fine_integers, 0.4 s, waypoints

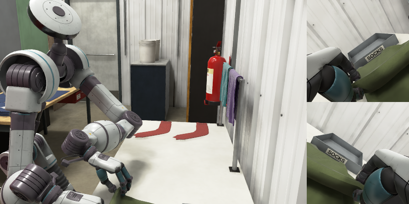R 483 -605 910, 34 -1 -94, 94 0 34, 3, tips 21 51 151, 29 74 154, 6 73 154. L 482 -370 903, 33 -4 -94, -93 12 -33, 4, tips 23 -50 151, 30 -74 154, 6 -74 153. Base. Camera 727 -1261 1502, -12 96 -26, 99 13 0
48305,-60528,91049,20336,20210,3485,263,2149,5060,15099,2863,7446,15422,632,7280,15436,48212,-36984,90280,-19089,21695,-3701,363,2277,-4997,15054,2985,-7433,15390,566,-7369,15338,0,0,0

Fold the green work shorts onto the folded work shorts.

47056,-60525,90250,20346,20230,3474,0,2532,7656,13945,2881,5242,14529,637,6324,14967,47036,-36910,89545,-19000,21785,-3717,0,2565,-7380,14009,2945,-5463,14614,662,-6591,14998,0,-6,0
